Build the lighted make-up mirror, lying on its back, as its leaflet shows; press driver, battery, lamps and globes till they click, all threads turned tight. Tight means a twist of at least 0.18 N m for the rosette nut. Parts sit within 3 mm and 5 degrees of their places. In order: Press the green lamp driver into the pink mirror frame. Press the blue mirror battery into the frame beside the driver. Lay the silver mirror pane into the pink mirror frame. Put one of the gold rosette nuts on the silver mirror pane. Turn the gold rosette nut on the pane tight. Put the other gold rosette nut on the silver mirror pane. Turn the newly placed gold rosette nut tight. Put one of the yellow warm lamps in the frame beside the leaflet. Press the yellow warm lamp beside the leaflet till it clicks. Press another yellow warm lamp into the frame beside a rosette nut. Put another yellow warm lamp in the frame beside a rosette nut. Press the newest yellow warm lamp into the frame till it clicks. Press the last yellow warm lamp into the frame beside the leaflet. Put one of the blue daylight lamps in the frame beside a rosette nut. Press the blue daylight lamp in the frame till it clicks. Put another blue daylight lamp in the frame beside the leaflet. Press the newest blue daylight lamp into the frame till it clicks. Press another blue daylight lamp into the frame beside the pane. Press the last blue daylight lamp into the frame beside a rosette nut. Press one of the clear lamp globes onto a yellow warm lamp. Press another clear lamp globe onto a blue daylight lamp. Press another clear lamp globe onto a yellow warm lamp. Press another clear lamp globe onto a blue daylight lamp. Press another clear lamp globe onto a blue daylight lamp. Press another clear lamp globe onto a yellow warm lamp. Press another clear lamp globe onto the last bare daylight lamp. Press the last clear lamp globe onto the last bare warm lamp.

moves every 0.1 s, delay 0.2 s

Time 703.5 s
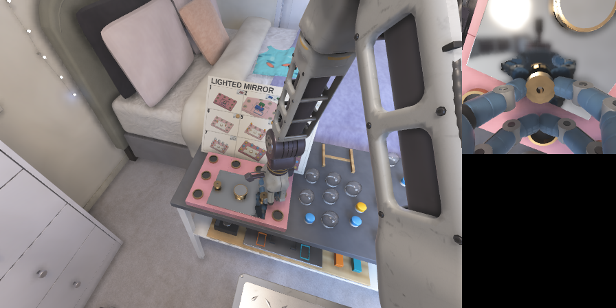C550 R532653334500600500489500599020t518483647i518520646m482506642r482494642e537500311

R495501493500556500500
R493501494500556500500
R492501496500556500500
R492501498499556500500
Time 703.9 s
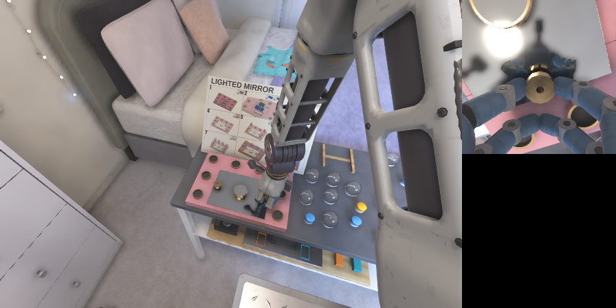C550 R531654331500600500566500575020t518483647i518520646m482506642r482494642e536499310

R491501499499556500500
R491501501500556500500
R492501503500556500500
R493501505500557500500
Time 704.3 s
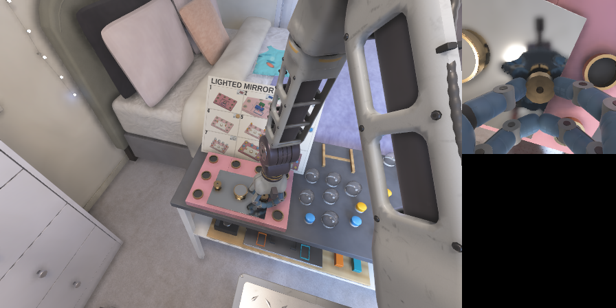C550 R527654329500600500600500501020t518483647i518520646m482506642r482494642e533499310

R494501506500557500500
R495501507500552500500
R498501505500533500500
hold
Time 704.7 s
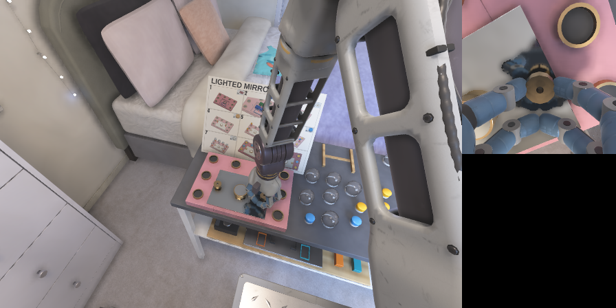C550 R524654331500600500568500426020t518483647i518519646m482506642r482494642e531500310

R500501500500502500500
R500501500
hold
Rt500513495i499481493m500492497r500508497
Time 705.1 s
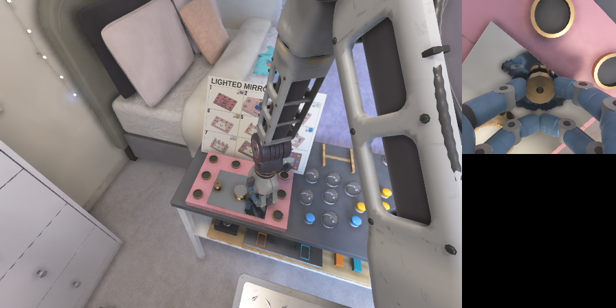C550 R523654332500600500543500410020t518483647i518519646m482506642r482494642e530500310

R501501500500496500500t500504498i500493498m500497499r500503499
R501501499500492500500t500499500i500500501m500501500r500499500
R501501498500485500500i500501500
R502501496499476500500
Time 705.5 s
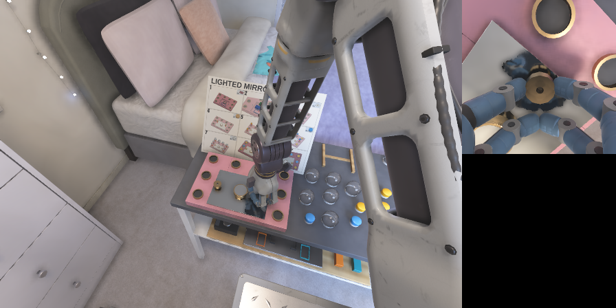C550 R524654332500600500546500411022t518482647i518520646m482506642r482494643e530500310

R504500495499461500500t500499500m500501500r500499500
R506500494500448500500t500498500i500502500m500503500r500497500
R508499494500442500500t500496499i500505499m500509501r500491501
R509498496500441500500i500504500m500511503r500489503
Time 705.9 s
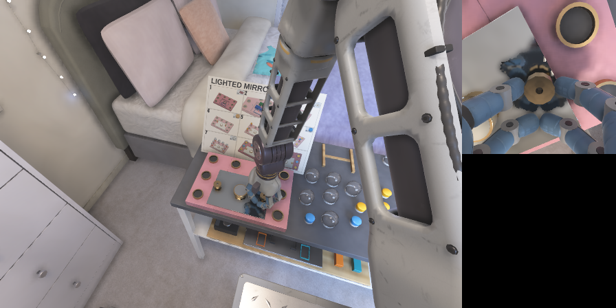C550 R525654330500600500581500441026t518480647i518522647m482508642r482492643e531500310

R509498499500441500500i500502500m500511503r500490503
R509499502500441500500t500500501i500499500r500493502
R509500503500441500500t500501500i500498500m500505501r500495501
R508500505500441500500i500498500m500503501r500497501
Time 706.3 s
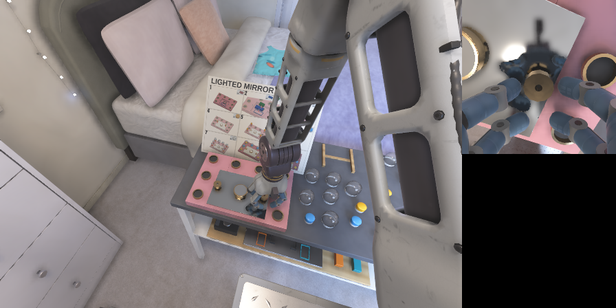C550 R529653329500600500597500524033t518476646i518526646m482519645r482481645e534499310

R506500507500441500500i500498500
R505500508500441500500
R503500508500441500500
R501500509500441500500
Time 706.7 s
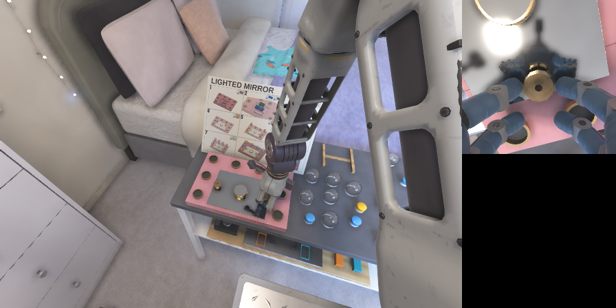C550 R532653332500600500544500590030t518477646i518523646m482522646r482478646e536499310

R499500509500441499500
R497500509500441499500
R495500507500441500500
R494500507500441500500
